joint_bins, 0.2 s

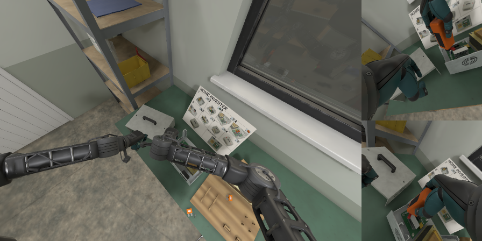R joints 55 3 -82 95 18 -97 86, 459 120 204, 1 0 -100, 100 -8 1, 36, tips 14 20 124, 20 71 125, 4 71 125, -13 67 122. L joints 73 81 -106 129 33 -39 54, 417 276 173, 0 1 -100, -94 35 0, 6, tips 18 -32 106, 18 -62 108, 7 -43 74, -10 -40 66. Torso joints 478. Base. Head 11 59. Camera 227 14 827, 51 10 -86, 20 -98 0

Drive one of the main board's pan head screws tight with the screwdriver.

128 128 128 128 128 128 128 56 128 128 128 128 128 128 128 128 128 128 128 128 128 128 128 128 128 128 128 16 128 128 128 128 128 128 128 128 128 128 128 128 128 128 128 128 128 128
